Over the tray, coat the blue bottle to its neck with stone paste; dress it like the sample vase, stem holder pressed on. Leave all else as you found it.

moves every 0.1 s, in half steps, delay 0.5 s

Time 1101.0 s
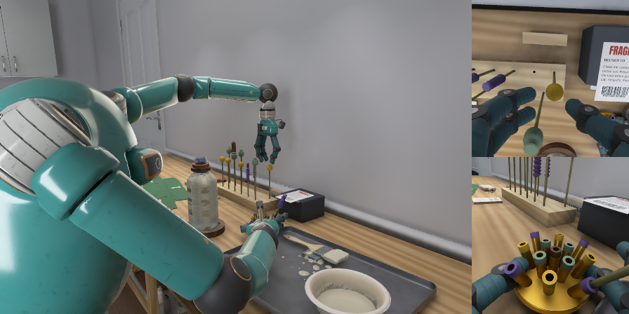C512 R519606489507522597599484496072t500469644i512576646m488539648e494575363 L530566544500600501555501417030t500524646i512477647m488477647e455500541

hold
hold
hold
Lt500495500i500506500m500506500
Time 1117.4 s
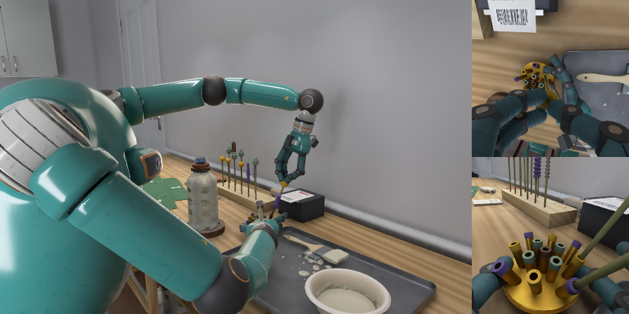C512 R519605489507522597599485496084t500452648i512576646m488530647e493576364 L538569485474596507552521417000t500506642i512489645m488489644e485502510

Li500509497m500508497
Lt500490495
Lt500491496i500508497m500507498
L500500500t500490495i500508497m500508497
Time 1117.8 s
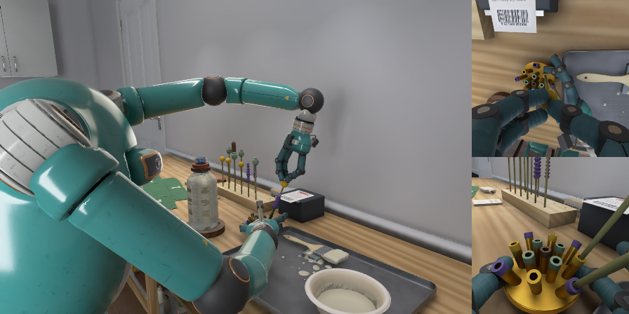C512 R519605489507522597599485496084t500452648i512576646m488530647e493576364 L538568485474596507552521417000t500501640i512494642m488494643e485502510

Li500509496
Lt500488493i500510496m500510496
Lt500488492i500511495m500510495
Lm500511495
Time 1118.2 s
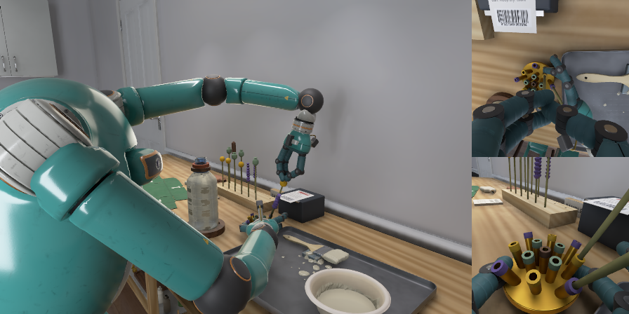C512 R519605489507522597599485496084t500451648i512576646m488529647e494575363 L538568485474596507552521417000t500500640i512496643m488495643e485502510

Lt500490493i500509496m500508496
Lt500503499i500498500m500498500
Lt500520504i500485503m500485503
Lt500525505i500479504m500480504
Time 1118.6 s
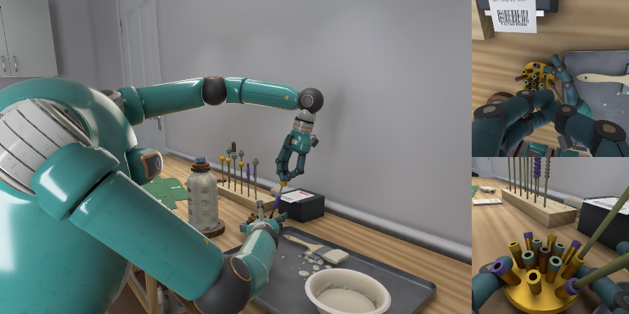C512 R519605489507522597599485496084t500451648i512576646m488529647e494575363 L538568485474596507552521417000t500500640i512496643m488495643e485502510

Lm500482503
L500506502i500485503m500486502
Li500488502m500490501
Lt500501500i500489502
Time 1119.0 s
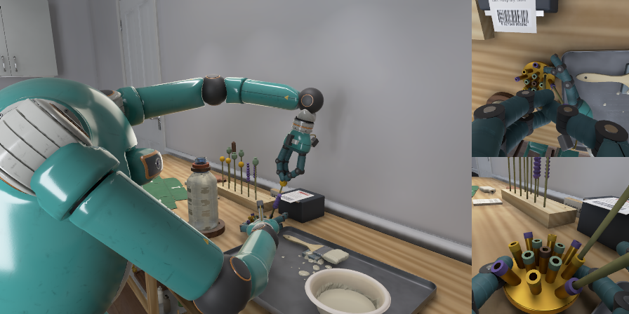C512 R519605489507522597599485496084t500451648i512576646m488529647e494575363 L538568485474596507552520417000t500502640i512495643m488494643e485502510

L499502506i500489502
L498490508499500504500t500499500m500496501
L492480525500500500500i500492502m500498501
Rt500503501 L481476557499500494500m500501501
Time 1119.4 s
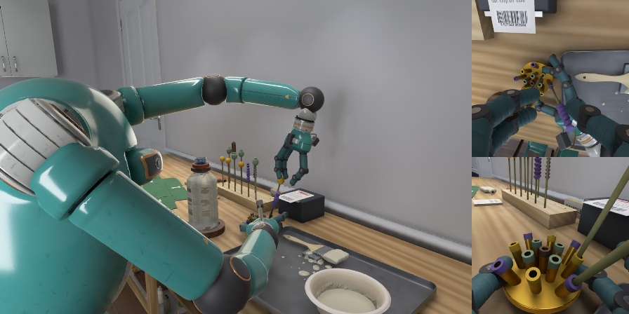C512 R519605489507522597599485496084t500451648i512576646m488529647e493575364 L538567485474596507552520417029t500525645i512481646m488477646e485502510

L470478585498498489500i500503500m500504500
L465484599498498489500i500506499m500504499
L462490600498500489500i500506499m500503499
L462490600498500489500
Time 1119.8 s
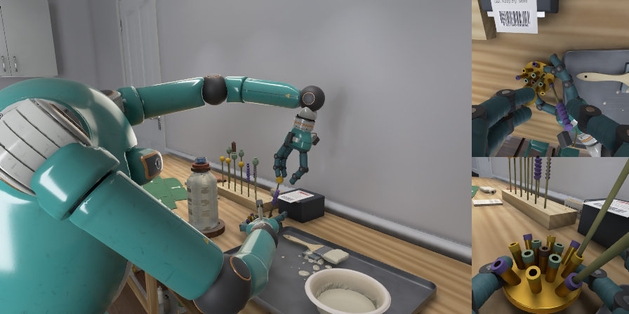C512 R519605489507522597599485496084t500451648i512576646m488529647e494575364 L538566486473596507551521417035t500525645i512474647m488472647e485502509

L462490600498500489500m500501500
L463490598499500487500
L463490598499500487500
L464490594498500489500e431490539
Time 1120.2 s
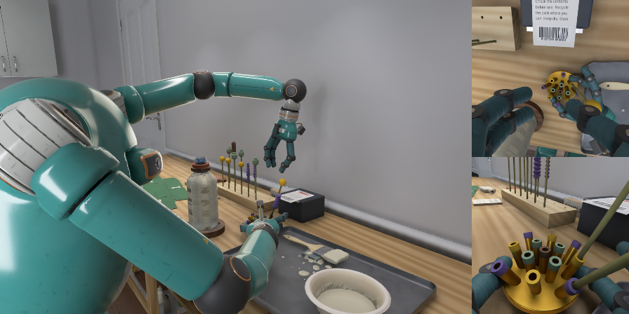C512 R519605489507522597599485496085t500450648i512576646m488529647e493575363 L532562504480598507554517417033t500525645i512474647m488475647e475498523

L469496581500500492500e442494530
L478502559499500494500e461498520
L487508536
L494506515
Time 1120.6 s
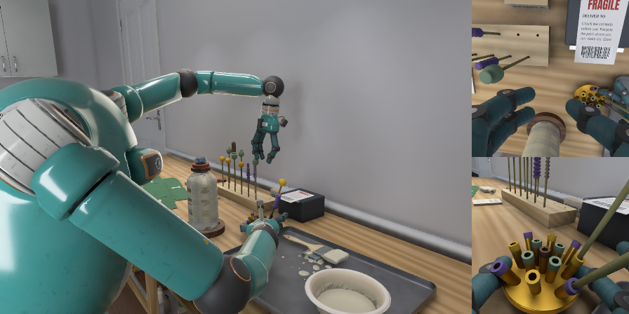C512 R519605489507522597599485496085t500450648i512576646m488529647e493575363 L524559525489599506555511417031t500525645i512476647m488477647e459496537

L499502504
hold
hold
L507514497500500498500
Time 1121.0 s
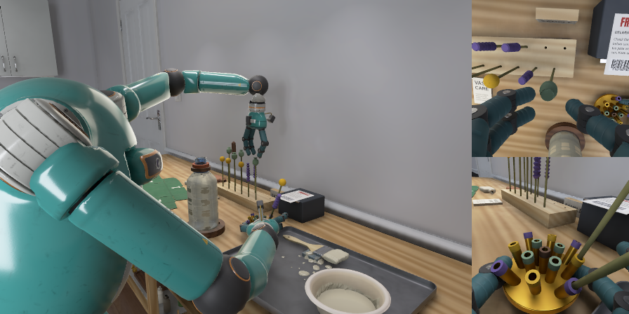C512 R519605489507522597599485496085t500450648i512576646m488529647e493575363 L518559541495600505555507417031t500525645i512476647m488477647e447495544

L510528494499500498500
L507534496
L502528499
L500518500
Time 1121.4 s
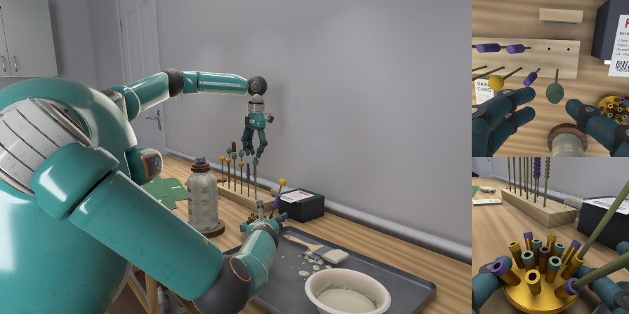C512 R519605489507522597599485496085t500450648i512576646m488529647e493575363 L517559542495600505555507417031t500525645i512476647m488477647e445495545

hold
hold
hold
Lt500496501i500505500m500505500
